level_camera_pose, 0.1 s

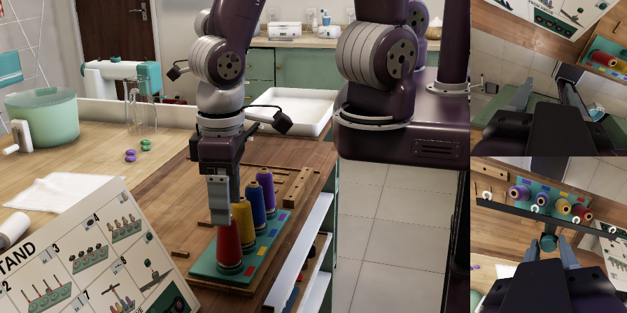R -50 371 1056, 0 100 0, 10 0 -100, 39. L -31 369 707, 0 100 1, 19 -1 98, 62. Base. Camera 650, -2 38 93, 100 4 0
R488593514500600500510500400039 L492592427500600501519499598062 B500500500

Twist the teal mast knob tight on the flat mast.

R488593514501600501508501400039
